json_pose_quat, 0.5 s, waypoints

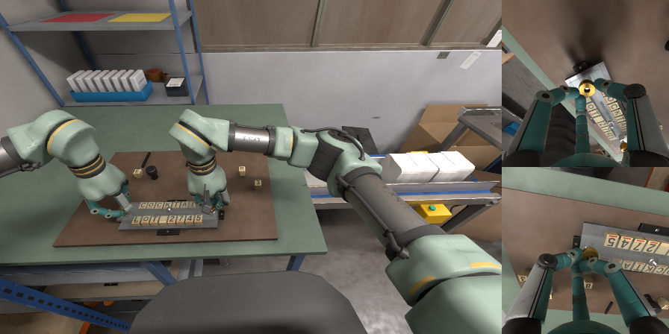R 424 80 971, 0 -1 -100, 39 92 0, 9, tips 0 -13 147, -11 2 136, -9 -12 142. L 428 324 973, 0 0 -100, 100 -1 0, 22, tips 0 23 146, 5 -16 144, -8 -14 142. Base. Head -3 45. Camera 105 -5 1431, 71 -4 -71, -6 -100 0
{"right": {"position": [0.424, 0.080, 0.971], "rotation": [0.002, 0.198, 0.980, -0.003], "gripper": 0.009, "thumb": [0.000, -0.013, 0.147], "index": [-0.011, 0.002, 0.136], "middle": [-0.009, -0.012, 0.142]}, "left": {"position": [0.428, 0.324, 0.973], "rotation": [0.003, -0.710, -0.704, 0.000], "gripper": 0.022, "thumb": [0.000, 0.023, 0.146], "index": [0.005, -0.016, 0.144], "middle": [-0.008, -0.014, 0.142]}, "base": [0.000, 0.000, 0.000], "head": [-0.060, 0.782]}

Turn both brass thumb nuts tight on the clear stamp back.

{"right": {"position": [0.423, 0.085, 0.969], "rotation": [0.000, 0.195, 0.981, 0.000], "gripper": 0.023, "thumb": [0.000, 0.014, 0.131], "index": [-0.019, -0.011, 0.126], "middle": [0.021, -0.013, 0.124]}, "left": {"position": [0.431, 0.323, 0.970], "rotation": [0.001, -0.139, -0.990, -0.001], "gripper": 0.008, "thumb": [0.000, 0.025, 0.147], "index": [0.010, -0.005, 0.146], "middle": [-0.022, -0.008, 0.146]}, "base": [0.000, 0.000, -0.001]}
